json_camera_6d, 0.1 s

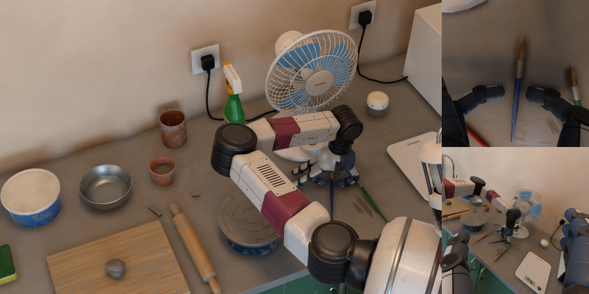R 611 22 1418, -78 -37 49, 53 -81 24, 126, tips 0 -75 145, 23 74 147, 0 74 147, -23 74 147. L 299 102 1918, -4 69 73, 99 10 -5, 25, tips 0 22 129, 23 -100 131, 0 -21 131, -23 -100 131. Camera 1469, -3 -69 -72
{"right": {"position": [0.611, 0.022, 1.418], "rotation": [-0.313, -0.449, -0.837, 0.535, -0.812, 0.235], "gripper": 0.126, "thumb": [0.000, -0.075, 0.145], "index": [0.023, 0.074, 0.147], "middle": [0.000, 0.074, 0.147], "ring": [-0.023, 0.074, 0.147]}, "left": {"position": [0.299, 0.102, 1.918], "rotation": [0.104, -0.720, 0.686, 0.994, 0.100, -0.046], "gripper": 0.025, "thumb": [0.000, 0.022, 0.129], "index": [0.023, -0.100, 0.131], "middle": [0.000, -0.021, 0.131], "ring": [-0.023, -0.100, 0.131]}}

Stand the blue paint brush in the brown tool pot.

{"right": {"position": [0.611, 0.022, 1.418], "rotation": [-0.313, -0.449, -0.837, 0.535, -0.812, 0.236], "gripper": 0.126, "thumb": [0.000, -0.075, 0.145], "index": [0.023, 0.074, 0.147], "middle": [0.000, 0.074, 0.147], "ring": [-0.023, 0.074, 0.147]}, "left": {"position": [0.299, 0.107, 1.923], "rotation": [0.104, -0.723, 0.683, 0.994, 0.099, -0.047], "gripper": 0.025, "thumb": [0.000, 0.023, 0.129], "index": [0.023, -0.103, 0.129], "middle": [0.000, -0.021, 0.131], "ring": [-0.023, -0.103, 0.129]}}
